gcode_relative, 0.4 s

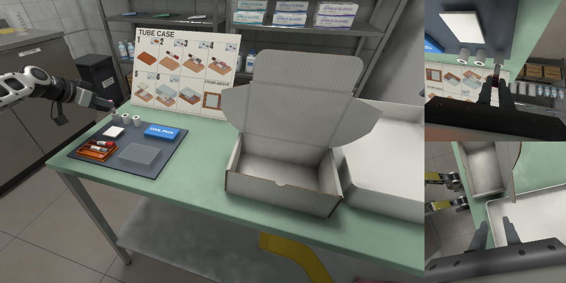R 495 -269 266, 2 21 -98, 100 -8 0, 32. L 628 508 84, 73 -25 -64, 33 95 0, 15. Base. Head 13 39. Camera 123 20 414, 75 18 -64, 23 -97 0

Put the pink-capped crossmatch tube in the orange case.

T2 G91 G1 X0.3 Y-0.3 Z16.7 A0.0 B0.0 C0.0 S10.1
